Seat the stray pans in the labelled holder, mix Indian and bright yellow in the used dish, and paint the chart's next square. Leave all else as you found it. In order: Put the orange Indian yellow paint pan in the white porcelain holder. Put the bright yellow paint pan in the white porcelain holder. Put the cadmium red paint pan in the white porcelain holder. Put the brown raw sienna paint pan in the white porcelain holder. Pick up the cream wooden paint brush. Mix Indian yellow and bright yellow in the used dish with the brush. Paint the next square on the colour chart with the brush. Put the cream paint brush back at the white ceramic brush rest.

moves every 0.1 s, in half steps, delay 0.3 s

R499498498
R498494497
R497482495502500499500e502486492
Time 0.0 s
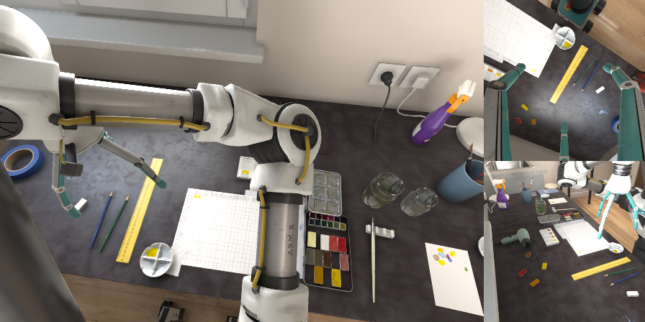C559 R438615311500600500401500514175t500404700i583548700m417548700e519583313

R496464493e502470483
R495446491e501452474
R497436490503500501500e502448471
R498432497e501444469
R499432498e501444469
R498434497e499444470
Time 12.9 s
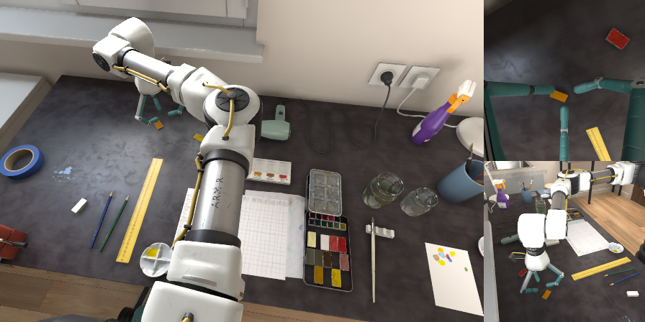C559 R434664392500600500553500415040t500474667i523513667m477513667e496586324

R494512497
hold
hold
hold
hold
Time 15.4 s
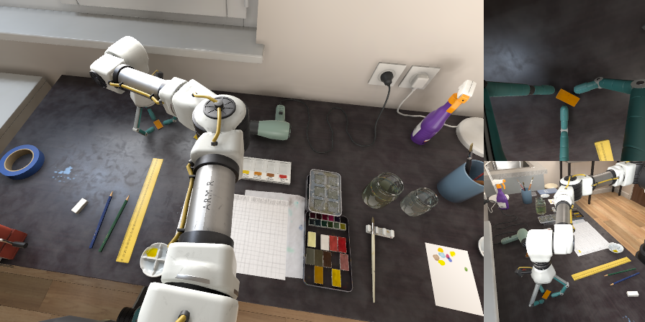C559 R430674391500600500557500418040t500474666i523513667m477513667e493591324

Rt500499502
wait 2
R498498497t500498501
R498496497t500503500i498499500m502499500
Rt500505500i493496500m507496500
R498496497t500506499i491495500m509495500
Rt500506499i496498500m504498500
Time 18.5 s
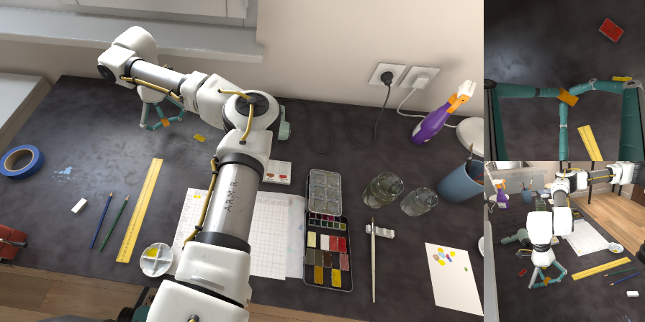C559 R444664384499600501548502412021t500484666i516507667m484507667e516586319

R617498439501532506500e617506423
R617498439501532506500e612504417
R616498440503530505500e604504412
R616498440503530505500e598504406
R616498440503530505500e593502398
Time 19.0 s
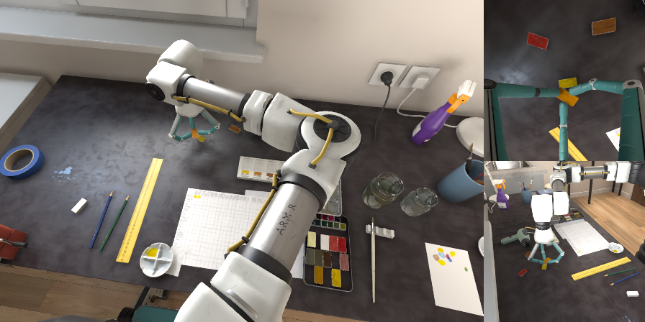C559 R470664372494600505526506404021t500484666i516507667m484507667e544586304

R618496441503530505500
R616498440505530504500
R614500441504530502500
R599506447501526502500
R582510457501520502500
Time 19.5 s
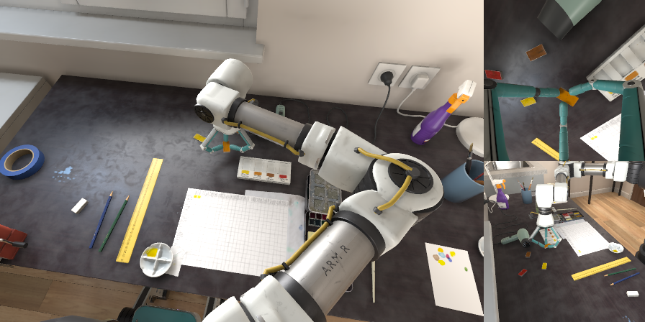C559 R496664360491599509503510401021t500484666i516507667m484507667e564586281

R553518472500512500500
R529522483
R511518491
hold
hold
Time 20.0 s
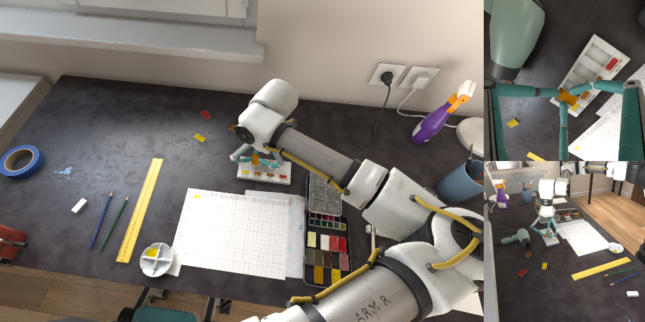C559 R514666351491599512487511401021t500484666i516507667m484507667e573588266

hold
hold
R497498499
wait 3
R499498498
R499498498503500501500
R499500498507502500500
R499502498512502497500
R496504498511502498500
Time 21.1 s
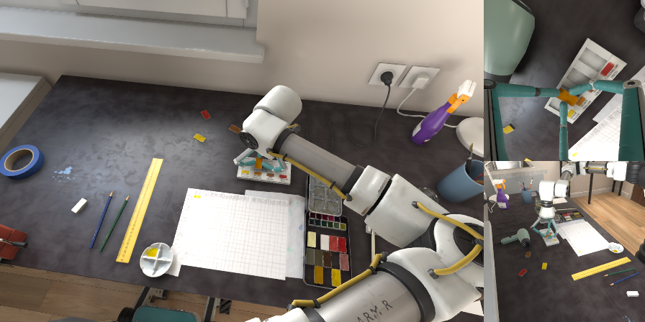C559 R515668350492599512487511401021t500484666i516507667m484507667e573588265

hold
R498500497
R501500495
R500500493500500496500
R501500495499500491500
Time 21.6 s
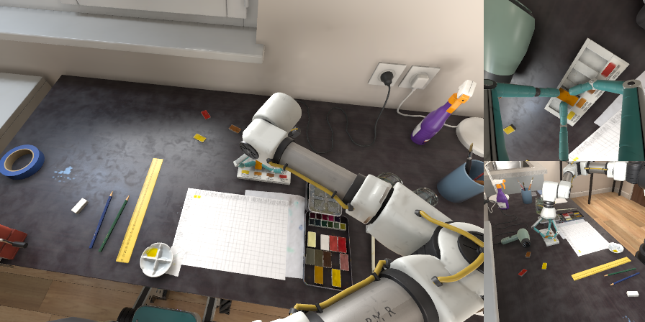C559 R516669351492598518486517402021t500484666i516507667m484507667e574589263

R498500497495500487500e493496520
R499502498491500484500
R497502499489500488500i495499498m506499498
R497502499486500492500
R497500499489500497500m505499498
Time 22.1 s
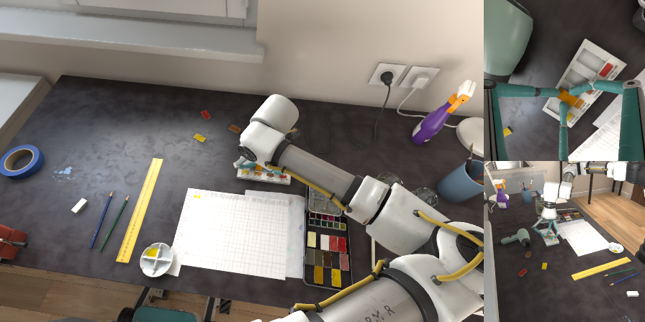C559 R516670350497599517487516402021t500484666i515507667m484507667e573588265

hold
hold
R499498498
hold
Ri496499499m504500499
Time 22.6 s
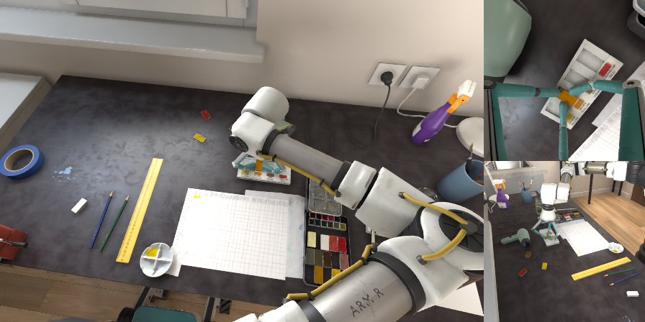C559 R516671350501600509487509401021t500484666i515507667m484507667e571588270

Ri499500500m501500500
Rt500499500i501500500m499500500
Rt500498500i501501500m499501500
Rt500497500i502501500m498501500
Rt500498500
Ri502501500m498501500
R497496499i502501500
R497494499m499501500
R498486501494502501500m499501501
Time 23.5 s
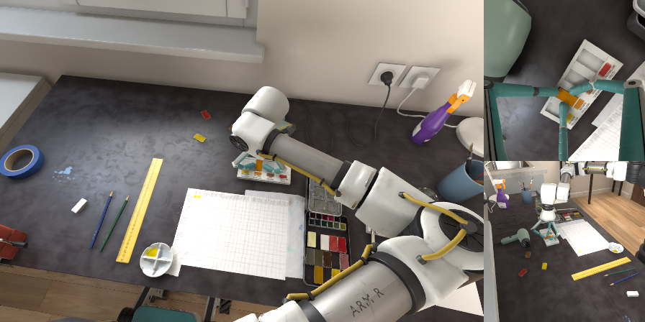C559 R517671349501600509487509401026t500481666i517508667m482508667e571588270

R497474502490502503500t500497501i503502501m497503501
R491460505493498508500t500494501i505504500m495504500
R483452507503496512500t500494501m496504500
R476446511515494519500t500496501i502503500
R470444515527492523500
R468444516534490527500
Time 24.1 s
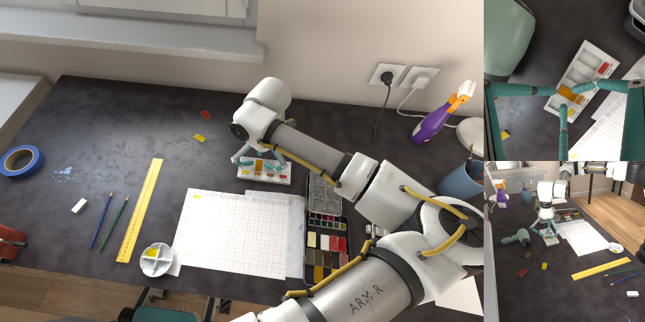C559 R515665350497600506487506401037t500476667i522512667m477512667e570586271

R466444517538488526500
R465444516539488528500
R464446514539488528500
R468446512539490528500
R468448509539490528500
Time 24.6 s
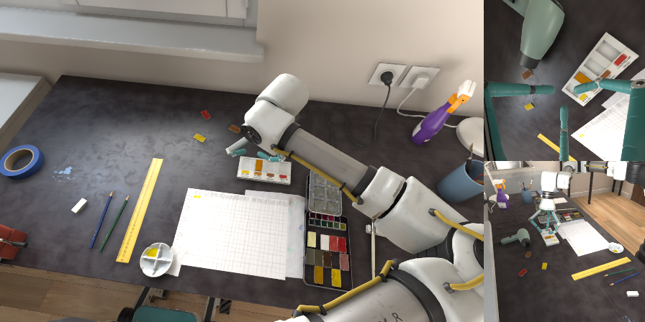C559 R507653356478593528492527404039t500474667i523513667m477513667e575586259

R470450504539490528500
R470452501539490528500
R472452495539492528500
R474452494541492527500
R473454490541492527500
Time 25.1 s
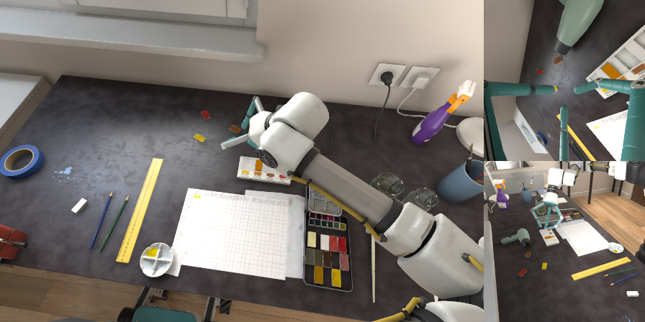C559 R499642359457575550491551415039t500474667i523513667m477513667e579586245

R472458488541492527500
R473458485539492528500
R475460484538492526500
R481470488530494520500
R486482492519496512500
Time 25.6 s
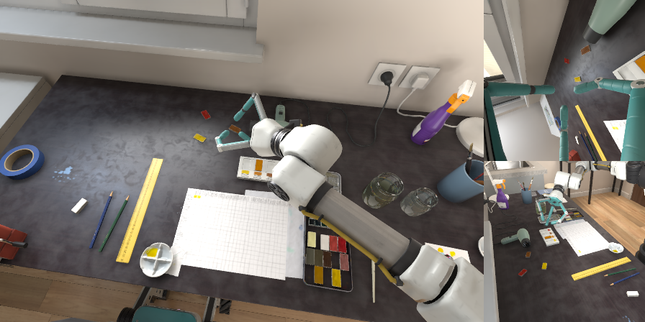C559 R493630359441548566483572432039t500474667i523513667m477513667e580586231

R488490495511498507500
R488492495507498505500
R490494494506500503500
R491492496506500503500
R489492497506500503500
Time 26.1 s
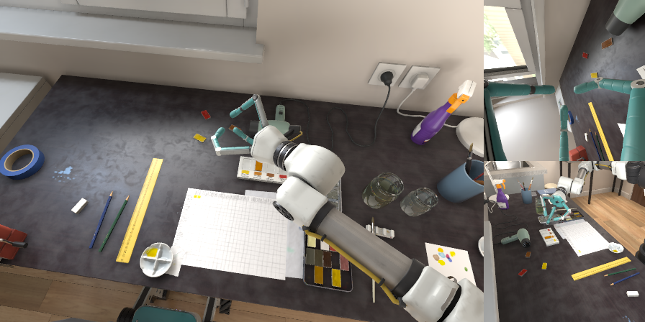C559 R491625357435531569477579443039t500474667i523513667m477513667e580586227

R488492495507498505500
R487494494507498505500
R487494494506498506500
R488494495506498503500
R488492495506500503500
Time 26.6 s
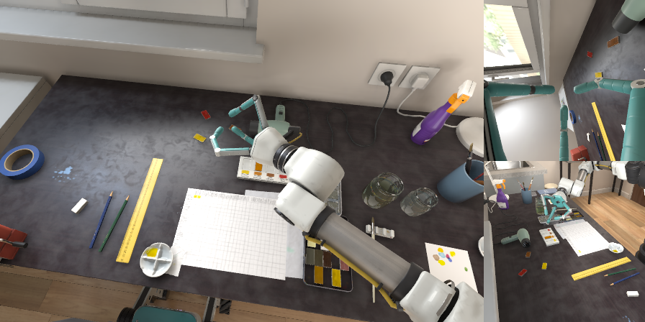C559 R490623357434526570475581446039t500474667i523513667m477513667e580586226

R488494495507500505500
R485490495508500507500
R484490493511500507500
R484486493514500508500
R486488492514500508500
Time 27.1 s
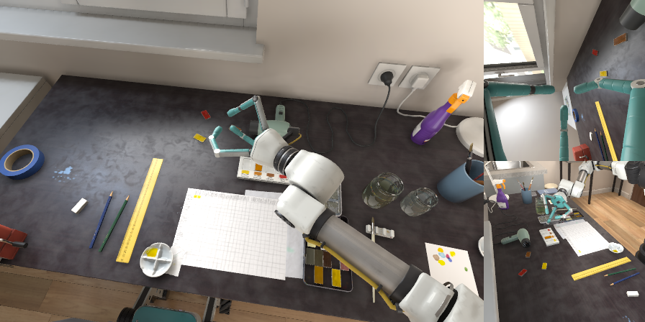C559 R489621356432521570473582450039t500474667i523513667m477513667e580586226

R484486493514500508500
R484486493513500506500
R483484494514498508500e497520499
R485486495511498507500e491580480
hold
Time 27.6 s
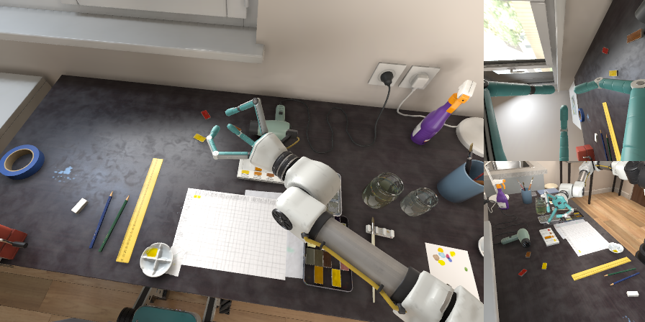C559 R487618355430509571468585458039t500474667i523513667m477513667e580587226

hold
hold
hold
hold
hold
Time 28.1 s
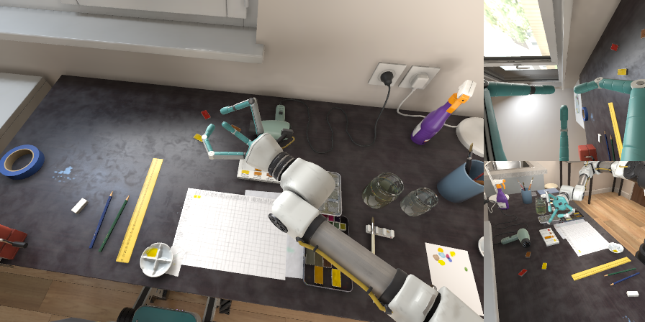C559 R485616355428504570467586461039t500474667i523513667m477513667e579595225

hold
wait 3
R495498496
hold
hold
R494496497
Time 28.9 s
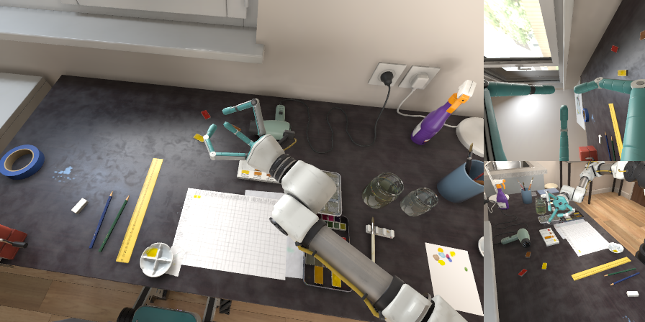C559 R486617355429504570466586461039t500474667i523513667m477513667e579598224

R489494497499496498500
R482494497496492498500
R480492498495486496500
R476494495493484495500
R474496494492482493500
R468498493492478493500
R459498493488472491500
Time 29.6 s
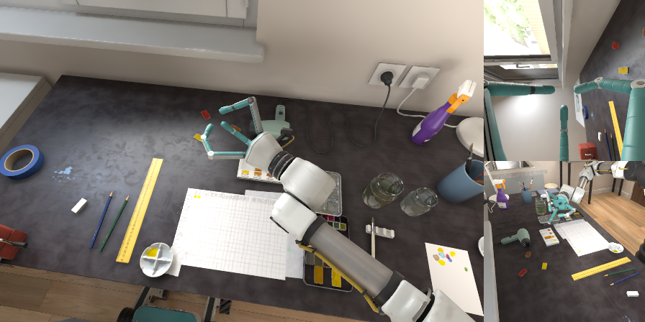C559 R483616355426506567469585458039t500474667i523513667m477513667e579595227

R450500497486464487500
R447504500482462480500
R449508504480462477500
R454514508481464472500
R460518511484468468500
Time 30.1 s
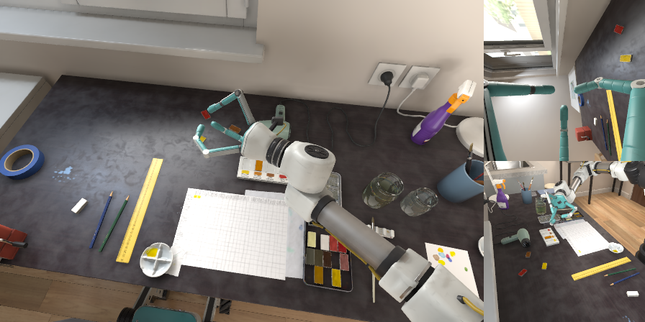C559 R475616353415516551484583447039t500474667i523513667m477513667e579594239

R467524519485472462500
R475528524486478460500
R481532527489482458500
R488536528493484456500
R492538530494488453500
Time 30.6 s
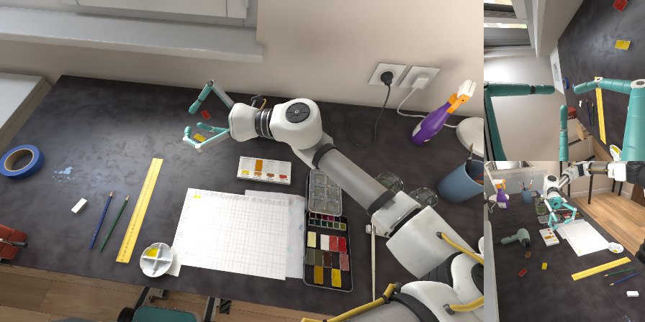C559 R466622354412540526516576437039t500474667i523513667m477513667e575591260

R495540531495488452500
R493540532495490452500
R492542530496488454500
R492542530496490454500
R492544530496488454500
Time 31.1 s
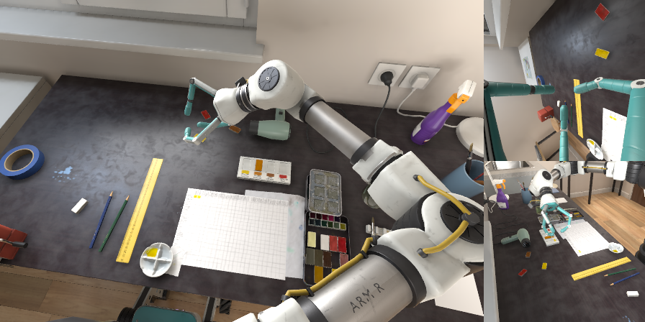C559 R465633360428568514545562436039t500474667i523513667m477513667e567582277

R490544531496490454500
R490544531496490454500
R490544531496490454500
R489544529496488454500
R489546529496488454500
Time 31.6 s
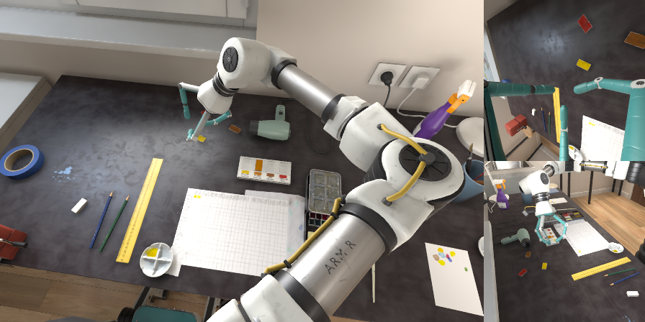C559 R465644366453588507568541439039t500474667i523513667m477513667e554574294

R490546527497490455500e409474566
R491546524498492460500
R493546520499492466500
R495550515499494475500
R496550509499496482500
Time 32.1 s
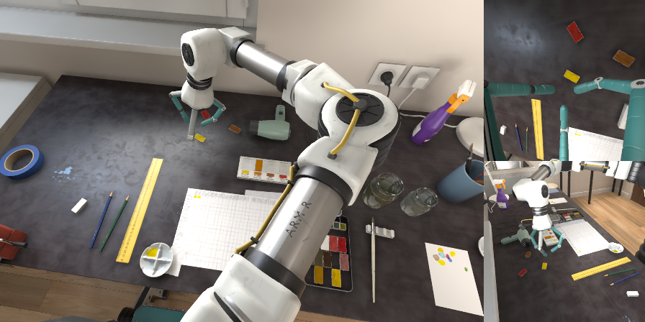C559 R466655373484599501582514445039t500474667i523513667m477513667e536568309

R498546504
R498538501
R497524499
hold
hold
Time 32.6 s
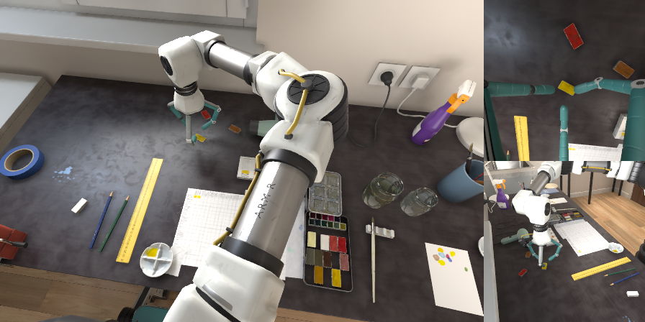C559 R466666376500600500585500448039t500474667i523513667m477513667e527571314

R499500498
hold
hold
hold
hold
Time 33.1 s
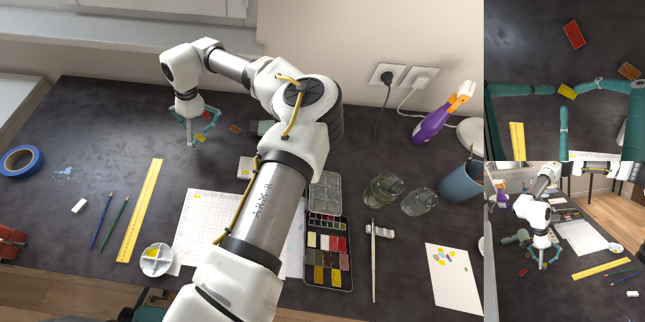C559 R466669376500600500585500448039t500474667i523513667m477513667e527572314

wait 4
R499496498
hold
hold
hold
R499506498
R499514498
R499522498
R499522498
R499514498
hold
